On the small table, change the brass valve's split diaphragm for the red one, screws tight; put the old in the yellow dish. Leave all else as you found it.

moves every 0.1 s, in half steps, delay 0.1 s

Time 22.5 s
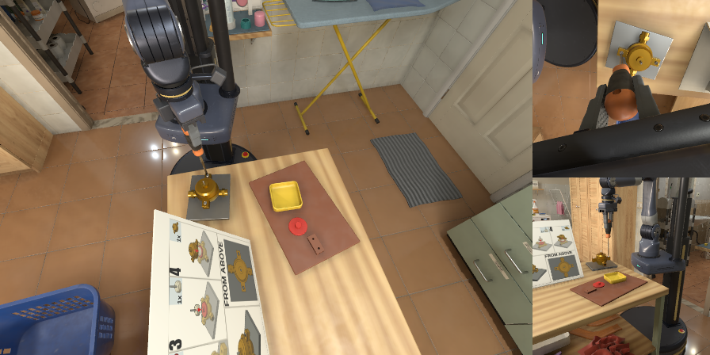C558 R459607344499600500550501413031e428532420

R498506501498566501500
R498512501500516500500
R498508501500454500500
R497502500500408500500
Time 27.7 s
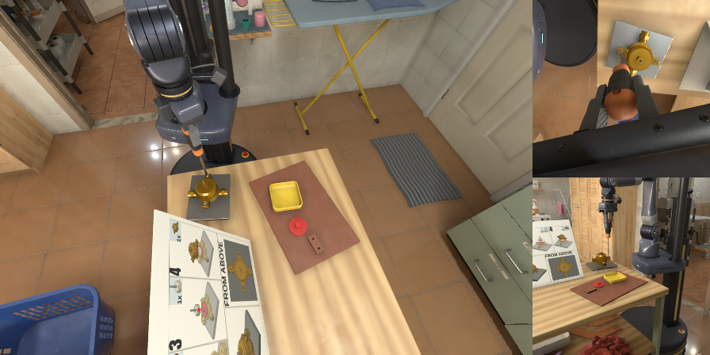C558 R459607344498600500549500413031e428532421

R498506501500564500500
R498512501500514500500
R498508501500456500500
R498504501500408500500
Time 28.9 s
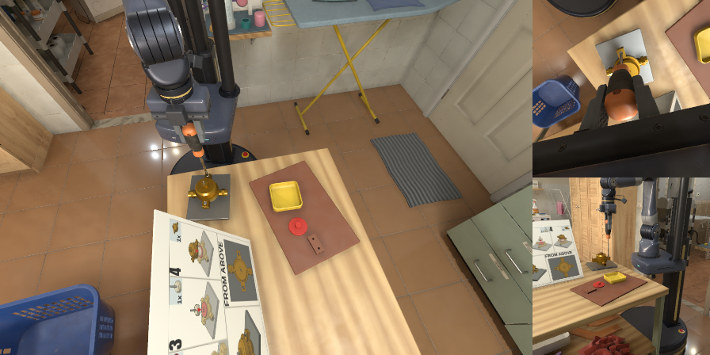C558 R459608344500600498599500511031e427532421

R497502500501382502500
R497502500500384500500
R498502501500382500500
R498502501500382500500
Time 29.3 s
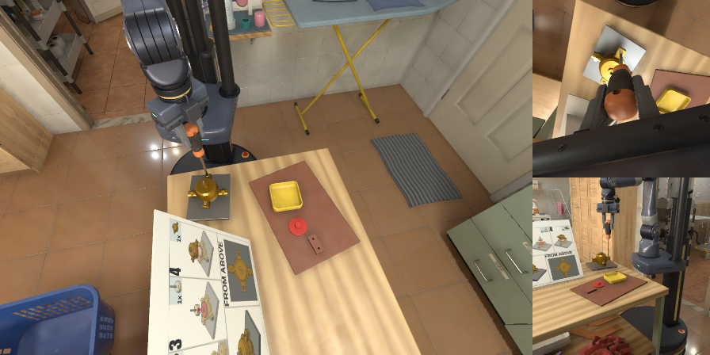C558 R459608344501600499555500584031e427532421

R498502501500382500500
R498502501500382500500
R498502501500382500500
R498502501500382500500
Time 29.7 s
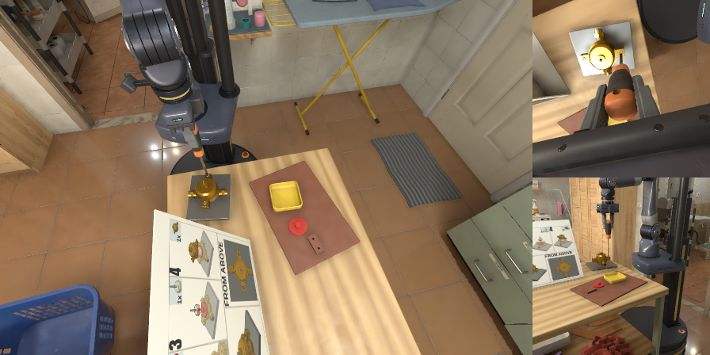C558 R459608344502600500470500595031e427532421

R498502501500384500500
R498502501500384500500
R498502501500382500500
R497502500500390500500
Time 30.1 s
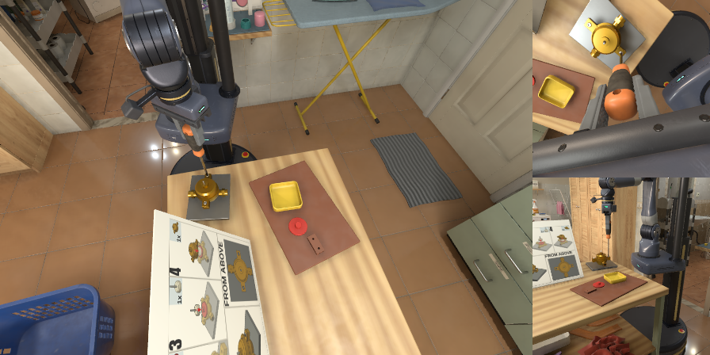C558 R459608344501600501412500547031e428532420

R497502500500430500500
hold
hold
hold
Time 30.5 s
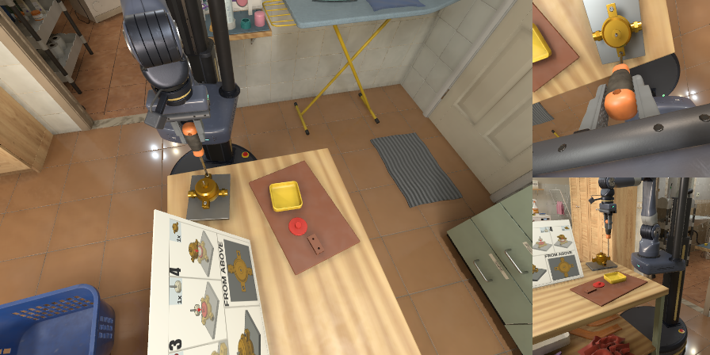C558 R459608344500600502401500486031e428532420

R498496501500504500500
R498490501498518501500
R498490501498556501500
R498494501500594500500
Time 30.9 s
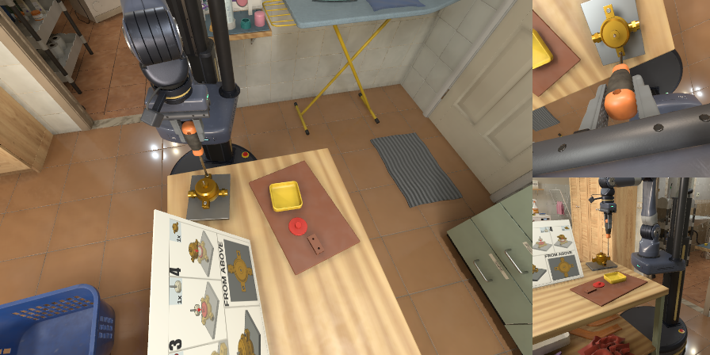C558 R459607344500600501400500498031e428532420

R498498501500610500500
R498498501500614500500
R498498501500612500500
R498498501500612500500
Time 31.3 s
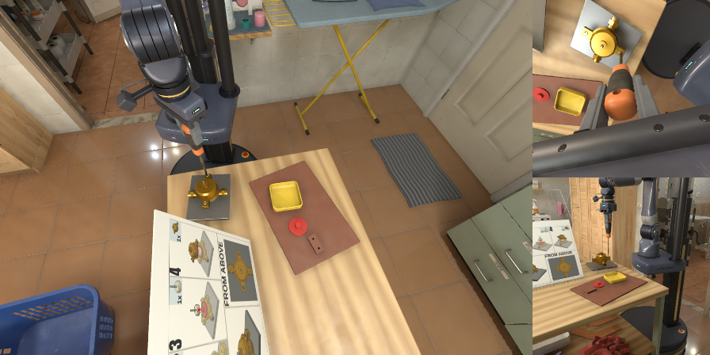C558 R459607344501600501431500573031e427532421

R498500501498614501500
R498500501501616502500
R500498500500614500500
R499498498500614500500
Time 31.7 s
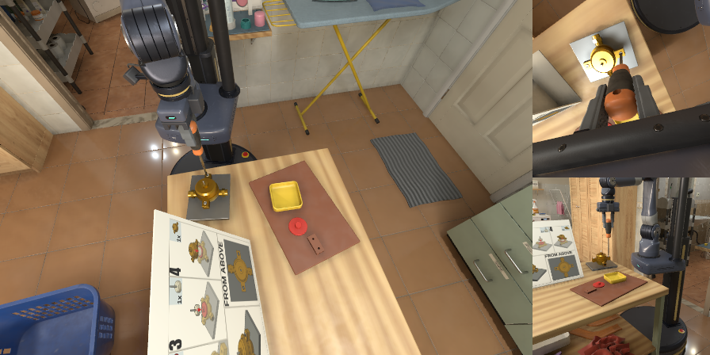C558 R459607344501600500511500599031e427532421

R498498501500614500500
R498498501500616500500
R498498501500614500500
R498500501500614500500
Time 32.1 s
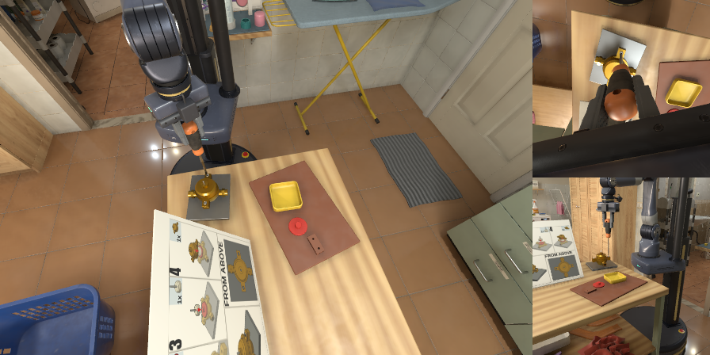C558 R459607344501600499583500555031e427532421

R498500501500614500500
R498498501500614500500
R498498501500614500500
R498498501501614502500
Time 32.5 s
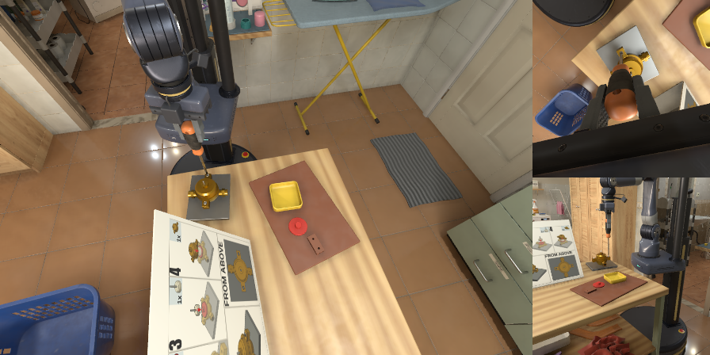C558 R459607344500600499596500472031e427532421

R498498501501616502500
R498500501498614501500
R498500501498612501500
R498500501500606500500
